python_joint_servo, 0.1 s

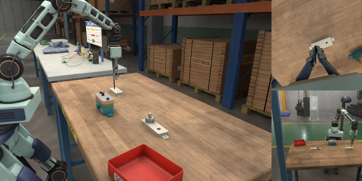R joints -16 35 19 84 -13 62 29, 519 261 101, 0 -1 -100, 15 -99 1, 5. Torso joints 324. Base. Camera 373 -1008 431, 20 93 -31, 98 -21 0
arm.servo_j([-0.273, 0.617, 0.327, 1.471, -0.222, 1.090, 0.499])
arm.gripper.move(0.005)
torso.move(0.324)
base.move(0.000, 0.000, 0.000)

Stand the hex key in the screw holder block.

arm.servo_j([-0.275, 0.624, 0.325, 1.478, -0.224, 1.077, 0.501])
arm.gripper.move(0.000)
